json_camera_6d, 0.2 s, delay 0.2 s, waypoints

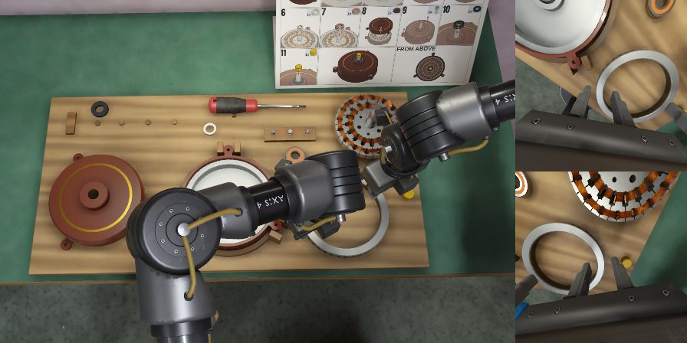R 239 29 1075, 0 37 93, 87 -45 18, 37. L 102 101 1047, 0 37 93, 87 -45 18, 37. Base. Camera 1088, 0 -37 -93
{"right": {"position": [0.239, 0.029, 1.075], "rotation": [-0.489, -0.811, 0.322, 0.872, -0.453, 0.182], "gripper": 0.037}, "left": {"position": [0.102, 0.101, 1.047], "rotation": [-0.487, -0.811, 0.324, 0.873, -0.454, 0.177], "gripper": 0.037}, "base": [0.000, 0.000, 0.000]}

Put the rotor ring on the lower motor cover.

{"right": {"position": [0.237, 0.037, 1.097], "rotation": [-0.489, -0.811, 0.321, 0.872, -0.454, 0.183], "gripper": 0.037}, "left": {"position": [0.100, 0.109, 1.069], "rotation": [-0.487, -0.811, 0.324, 0.874, -0.454, 0.176], "gripper": 0.037}, "base": [0.001, 0.000, 0.001]}
